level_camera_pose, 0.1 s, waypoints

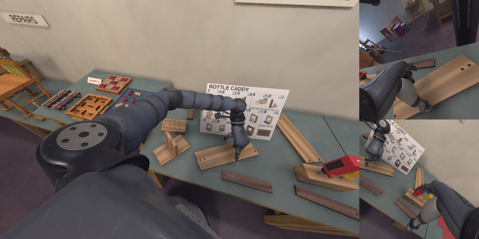R 546 331 13, 0 100 0, 20 0 98, 96, tips 15 -12 123, 21 106 124, 4 106 125, -13 107 122, -28 104 102. L 261 571 274, -7 99 -8, -25 6 97, 72, tips 16 12 123, 15 -106 123, 6 -44 76, -10 -40 69, -22 -39 62. Base. Head 40 51. Camera 647, 0 77 63, 100 0 0
R636583253500600500520500598096t500500500i500500500m500500500r500500500l500500500 L565643318493599492475506597072t500500500i500500500m500500500r500500500l500500500 B500500500 E500500

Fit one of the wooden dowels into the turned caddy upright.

R636583253500600501520499598096 Lt500501500i501500500m500500498r500500498l501500498 E495501
